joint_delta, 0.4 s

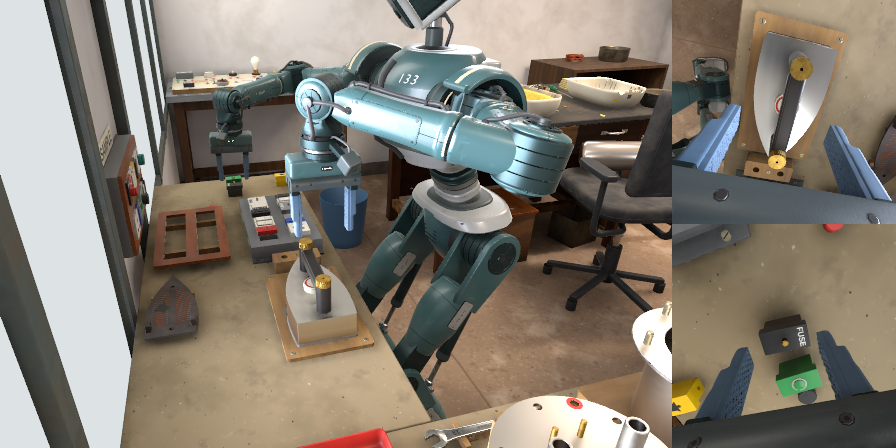R joints 71 67 -76 106 -99 88 -41, 433 -340 62, 1 -1 -100, 98 -19 1, 57. L joints 100 66 -86 114 99 -100 -48, 399 297 195, 0 0 -100, 99 -11 0, 75. Torso joints 347. Base. Camera 649 979 560, -33 -83 -45, -93 37 0

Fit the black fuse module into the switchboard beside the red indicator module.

R479494491492483475500500 B500500500
